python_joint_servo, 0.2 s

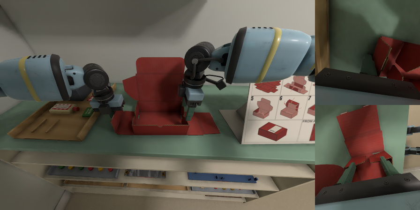R joints 146 22 -111 88 -67 80 -32, 548 -98 78, 0 1 -100, -100 -3 -1, 73. L joints 141 40 -113 99 106 -75 56, 537 204 17, 0 -8 -100, 5 -100 8, 0. Torso joints 331. Base. Camera 221 5 381, 76 4 -65, 5 -100 0
right.servo_j([2.551, 0.386, -1.929, 1.537, -1.169, 1.394, -0.555])
right.gripper.move(0.073)
left.servo_j([2.460, 0.707, -1.965, 1.722, 1.842, -1.300, 0.981])
left.gripper.move(0.000)
torso.move(0.331)
base.move(0.000, 0.000, 0.000)

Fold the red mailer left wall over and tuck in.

right.servo_j([2.533, 0.381, -1.939, 1.529, -1.172, 1.388, -0.562])
left.servo_j([2.459, 0.729, -1.918, 1.713, 1.890, -1.289, 0.952])
left.gripper.move(0.003)
